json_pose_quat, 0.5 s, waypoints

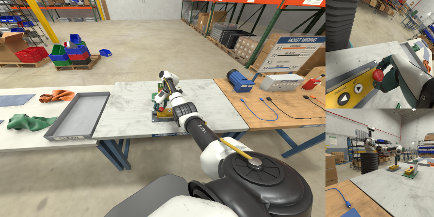R 554 -314 78, 0 0 -100, -11 99 0, 35, tips 15 20 124, 24 70 126, 6 70 125, -10 40 66, -21 39 59. Base. Head -30 45. Camera 65 -45 648, 61 -35 -71, -50 -87 0
{"arm": {"position": [0.554, -0.314, 0.078], "rotation": [0.001, -0.056, 0.998, -0.001], "gripper": 0.035, "thumb": [0.015, 0.020, 0.124], "index": [0.024, 0.070, 0.126], "middle": [0.006, 0.070, 0.125], "ring": [-0.010, 0.040, 0.066], "little": [-0.021, 0.039, 0.059]}, "base": [0.000, 0.000, 0.000], "head": [-0.524, 0.786]}

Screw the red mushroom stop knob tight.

{"arm": {"position": [0.554, -0.314, 0.077], "rotation": [0.000, 0.074, 0.997, 0.001], "gripper": 0.019, "thumb": [0.015, 0.026, 0.123], "index": [0.023, 0.067, 0.125], "middle": [0.006, 0.066, 0.125], "ring": [-0.010, 0.040, 0.060], "little": [-0.021, 0.039, 0.055]}, "head": [-0.521, 0.786]}
